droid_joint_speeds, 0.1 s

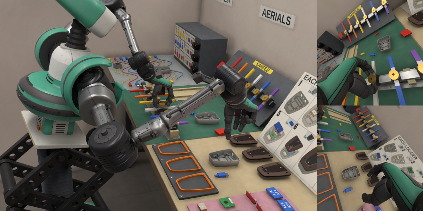R joints 130 109 -90 106 105 -83 -24, 398 -498 173, 0 0 -100, 91 41 0, 50, tips 15 14 125, 24 79 125, 7 80 125, -10 41 66, -21 40 59. L joints 141 8 -112 121 81 -74 121, 404 -61 75, 0 0 -100, -99 -12 0, 34, tips 15 -22 124, 24 -72 126, 7 -72 125, -10 -40 66, -21 -39 60. Torso joints 164. Base. Camera -244 -1181 670, 45 79 -42, 88 -48 4

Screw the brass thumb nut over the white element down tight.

[0.00, -0.01, -0.01, -0.01, 0.00, 0.01, 0.00, 0.48, 0.000, 0.000, 0.000, 0.000, 0.000, 0.000, 0.000, 0.000, 0.000, 0.000, 0.000, 0.000, 0.000, 0.000, 0.000, -0.44, -0.53, 0.19, -0.94, 0.82, -1.14, 1.31, 0.64, 0.000, 0.000, 0.000, 0.000, 0.000, 0.000, 0.000, 0.000, 0.000, 0.000, 0.000, 0.000, 0.000, 0.000, 0.000, 0.000, 0.000, 0.000, 0.00]
